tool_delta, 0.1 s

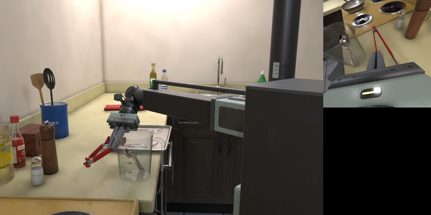R -175 339 1005, -26 61 -75, -95 0 33, 4. Camera 410, 0 19 98, 100 0 0

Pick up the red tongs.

R520500485500498500497
